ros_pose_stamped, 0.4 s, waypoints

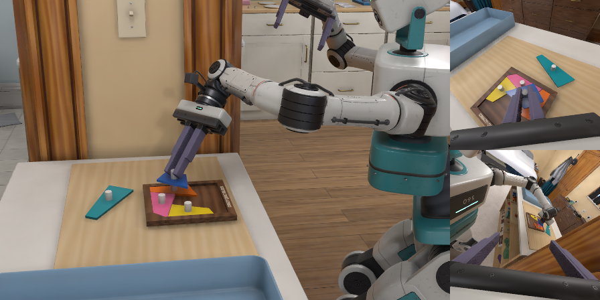R 366 -91 1134, 6 85 -52, 88 20 43, 128. L 546 429 902, 25 65 -72, 93 -36 0, 15. Base. Camera 79 1603 1427, 27 -90 -35, -96 -29 1
right_pose: {position: {x: 0.3659, y: -0.0906, z: 1.1340}, orientation: {x: -0.460, y: -0.741, z: -0.433, w: 0.228}}
right_gripper: {position: 0.1280}
left_pose: {position: {x: 0.5455, y: 0.4290, z: 0.9017}, orientation: {x: -0.763, y: -0.525, z: -0.310, w: 0.213}}
left_gripper: {position: 0.0145}
base: {forward: 0.0000, left: 0.0000, turn_left: 0.000}

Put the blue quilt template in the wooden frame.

right_pose: {position: {x: 0.3658, y: -0.0906, z: 1.1341}, orientation: {x: -0.460, y: -0.741, z: -0.433, w: 0.228}}
left_pose: {position: {x: 0.5041, y: 0.4477, z: 0.8851}, orientation: {x: -0.689, y: -0.618, z: -0.280, w: 0.254}}
left_gripper: {position: 0.0000}
